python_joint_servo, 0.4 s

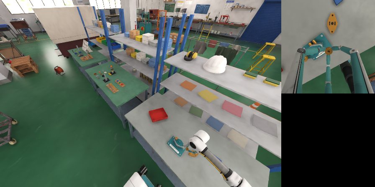R joints 83 35 -90 113 82 -88 -124, 523 -74 995, 0 0 -100, -93 -37 0, 23, tips 0 -16 198, 17 10 199, -15 10 199. Torso joints 459. Base. Camera 37 51 1987, 50 50 -71, 71 -71 0
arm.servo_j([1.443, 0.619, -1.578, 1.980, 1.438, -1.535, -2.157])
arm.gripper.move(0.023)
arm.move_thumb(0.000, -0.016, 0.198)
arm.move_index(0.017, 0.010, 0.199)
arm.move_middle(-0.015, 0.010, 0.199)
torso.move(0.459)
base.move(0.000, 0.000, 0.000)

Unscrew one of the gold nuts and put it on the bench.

arm.servo_j([1.274, 0.738, -1.617, 2.044, 1.255, -1.458, -1.342])
arm.gripper.move(0.008)
arm.move_thumb(0.000, -0.008, 0.196)
arm.move_index(0.002, 0.002, 0.194)
arm.move_middle(0.000, 0.003, 0.194)
